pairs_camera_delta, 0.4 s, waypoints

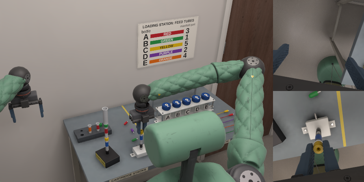R 24 192 1381, -1 86 51, 91 -21 37, 18. L -499 119 1310, -1 86 50, 93 -17 31, 110. Camera 1008, 1 -86 -50

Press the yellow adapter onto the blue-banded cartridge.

R: position x=+0 y=+14 z=+8 grip=-18 | L: position x=+0 y=+0 z=+0 rotation rx=-0.1 ry=+0.0 rz=+0.0
